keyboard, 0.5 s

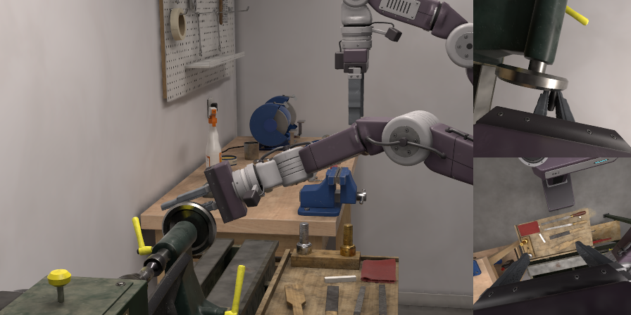R 252 235 1641, 0 100 0, -21 0 -98, 110. L -141 399 1481, -94 34 5, -34 -94 7, 17. Camera 646, 0 19 98, 100 2 0

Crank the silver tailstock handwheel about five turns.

R> a1 L> a1 f54 s1 x4
